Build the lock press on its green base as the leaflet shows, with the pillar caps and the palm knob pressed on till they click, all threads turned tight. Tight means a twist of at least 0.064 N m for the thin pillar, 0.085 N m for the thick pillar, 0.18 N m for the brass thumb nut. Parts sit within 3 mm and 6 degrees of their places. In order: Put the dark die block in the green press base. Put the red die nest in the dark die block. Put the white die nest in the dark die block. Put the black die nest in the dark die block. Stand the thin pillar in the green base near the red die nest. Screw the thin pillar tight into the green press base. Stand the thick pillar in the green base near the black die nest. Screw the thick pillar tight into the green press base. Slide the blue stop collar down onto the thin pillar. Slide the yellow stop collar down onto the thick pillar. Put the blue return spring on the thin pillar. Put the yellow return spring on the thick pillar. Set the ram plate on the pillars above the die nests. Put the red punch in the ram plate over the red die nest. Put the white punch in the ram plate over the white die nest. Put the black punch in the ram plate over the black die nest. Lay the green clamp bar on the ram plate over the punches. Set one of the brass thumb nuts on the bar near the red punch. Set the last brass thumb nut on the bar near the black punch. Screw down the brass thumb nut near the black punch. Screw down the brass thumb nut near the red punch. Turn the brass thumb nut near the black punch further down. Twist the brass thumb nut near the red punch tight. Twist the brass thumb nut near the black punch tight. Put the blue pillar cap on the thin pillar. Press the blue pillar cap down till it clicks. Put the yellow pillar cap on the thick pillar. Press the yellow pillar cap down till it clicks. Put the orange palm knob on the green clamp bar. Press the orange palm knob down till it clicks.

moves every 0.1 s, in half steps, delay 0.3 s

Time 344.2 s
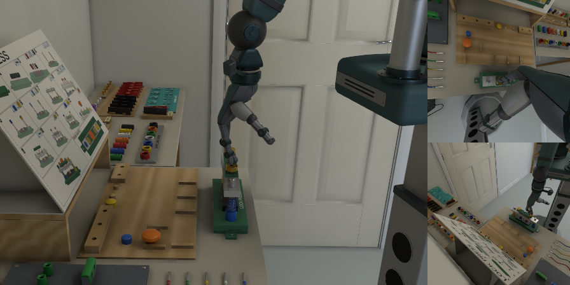C522 R517596478548580464436560548096t515488623i523604625m507607625e562464496

R497500532500388500500
R491500531500386500500
R483498528500386500500
R478498525500384500500
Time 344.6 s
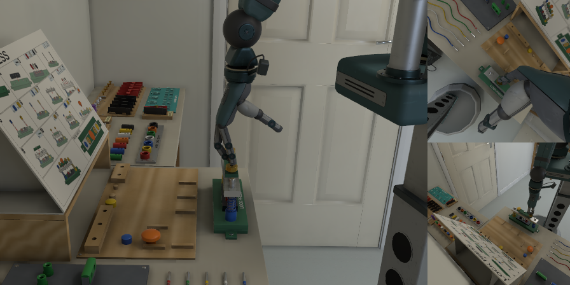C522 R519596486559580510421560487096t515488623i523604625m507607625e561464497

R473500519500384500500
R471500514500382500500
R469500507500382500500
R466500501500382500500
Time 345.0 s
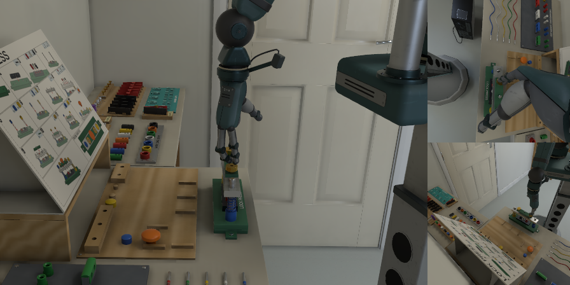C522 R515596493532580551457560433096t515488623i523604625m507607625e560466498

R467500490500382500500
R469500485500380500500
R473500479500380500500
R478500475500380500500
